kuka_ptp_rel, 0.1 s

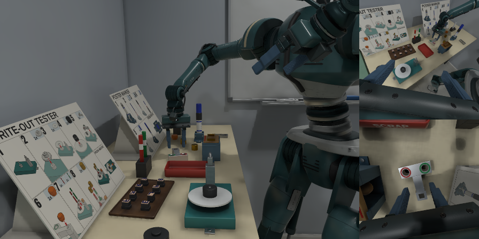R joints 49 85 -81 113 -107 62 -42, 322 -416 53, 0 0 -100, 96 -29 0, 47. L joints 32 54 -4 141 -79 81 -10, 322 133 370, 24 -76 -61, -97 -25 -6, 110. Torso joints 458. Base. Camera 804 661 402, -41 -89 -20, -90 43 -3

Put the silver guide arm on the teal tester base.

R: PTP_REL {A1 -0.43, A2 -0.34, A3 -0.27, A4 -0.52, A5 -0.34, A6 -0.64, A7 -0.01}
L: PTP_REL {A1 0.07, A2 -0.02, A3 -0.06, A4 -0.03, A5 -0.02, A6 0.01, A7 0.02}
